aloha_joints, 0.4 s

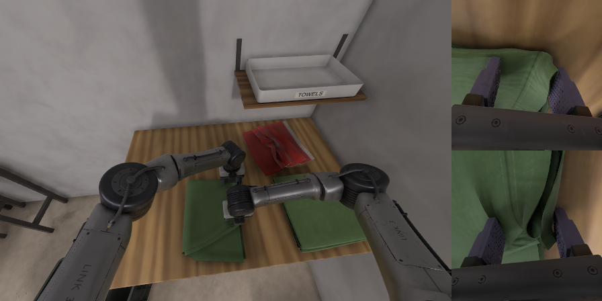R joints 69 32 -96 117 62 -83 93, 403 -86 33, 7 -1 -100, -8 -100 0, 62. L joints 85 -7 -117 59 104 -67 -121, 545 -97 33, -7 1 -100, -8 -100 0, 62. Torso joints 284. Base. Camera 233 -14 665, 59 -11 -80, -19 -98 0
[1.490, -0.126, -2.039, 1.036, 1.810, -1.172, -2.109, 0.65, 1.196, 0.555, -1.677, 2.045, 1.074, -1.457, 1.621, 0.66, 0.284, 0.000, 0.000, 0.000]

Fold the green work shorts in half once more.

[1.471, -0.206, -2.043, 0.939, 1.832, -1.186, -2.124, 0.65, 1.190, 0.632, -1.681, 2.080, 1.064, -1.437, 1.585, 0.66, 0.285, 0.000, 0.000, 0.000]
